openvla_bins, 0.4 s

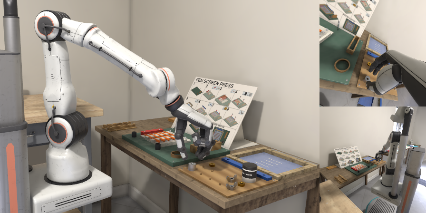R 114 165 1196, -2 98 19, 95 -4 31, 34, tips 21 39 177, 34 94 178, 9 94 178, -14 57 94, -31 56 85. Base. Camera 455, 3 -98 -20

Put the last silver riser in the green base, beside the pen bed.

128 132 130 128 128 128 63 128 128 128 128 128 128 128 128 128 128 128 128 128 128 128 128 128 128
